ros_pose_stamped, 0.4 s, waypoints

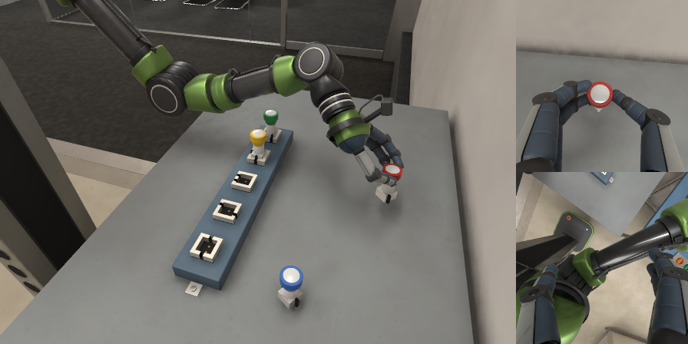R 218 -248 1426, 11 -1 -99, 61 -79 7, 126, tips 0 -75 146, 12 74 147, -12 74 147. L 822 124 961, 74 -2 -67, -3 -100 0, 25, tips 0 20 144, 12 -22 146, -12 -22 147. Base. Camera 752 -384 1376, -27 70 -66, 94 33 -3
right_pose: {position: {x: 0.2183, y: -0.2478, z: 1.4259}, orientation: {x: 0.944, y: 0.326, z: 0.048, w: 0.023}}
right_gripper: {position: 0.1261}
right_thumb: {thumb_x: 0.0000, thumb_y: -0.0748, thumb_z: 0.1456}
right_index: {index_x: 0.0115, index_y: 0.0736, index_z: 0.1467}
right_middle: {middle_x: -0.0115, middle_y: 0.0736, middle_z: 0.1467}
left_pose: {position: {x: 0.8222, y: 0.1245, z: 0.9612}, orientation: {x: 0.915, y: -0.015, z: 0.404, w: 0.004}}
left_gripper: {position: 0.0253}
left_thumb: {thumb_x: 0.0000, thumb_y: 0.0200, thumb_z: 0.1439}
left_index: {index_x: 0.0115, index_y: -0.0224, index_z: 0.1461}
left_middle: {middle_x: -0.0115, middle_y: -0.0225, middle_z: 0.1465}
base: {forward: 0.0000, left: 0.0000, turn_left: 0.000}

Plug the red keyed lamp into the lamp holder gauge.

right_pose: {position: {x: 0.2184, y: -0.2484, z: 1.4257}, orientation: {x: 0.944, y: 0.326, z: 0.049, w: 0.023}}
left_pose: {position: {x: 0.6595, y: 0.0453, z: 0.9861}, orientation: {x: 0.896, y: 0.204, z: 0.384, w: -0.094}}
left_gripper: {position: 0.0108}
left_thumb: {thumb_x: 0.0000, thumb_y: -0.0080, thumb_z: 0.1299}
left_index: {index_x: 0.0115, index_y: 0.0017, index_z: 0.1368}
left_middle: {middle_x: -0.0115, middle_y: 0.0046, middle_z: 0.1355}
base: {forward: 0.0001, left: 0.0000, turn_left: 0.000}
